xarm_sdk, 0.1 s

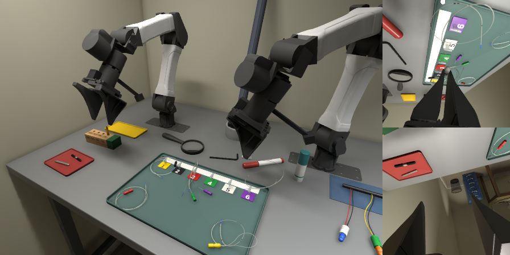R 366 -309 149, 67 -2 -74, 6 100 3, 75. L 283 112 109, 19 -42 -89, 98 9 16, 7. Camera 751 217 422, -77 -44 -46, -49 87 -1
right.set_servo_cartesian([366.4, -309.2, 148.9, 177.7, 42.0, 175.0])
right.set_gripper_position(850)
left.set_servo_cartesian([282.5, 112.4, 109.4, 169.6, 25.2, 90.6])
left.set_gripper_position(78)

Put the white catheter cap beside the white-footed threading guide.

right.set_servo_cartesian([366.4, -309.2, 148.7, 177.7, 42.0, 174.9])
left.set_servo_cartesian([283.3, 111.9, 78.2, 169.9, 25.1, 91.6])
left.set_gripper_position(35)
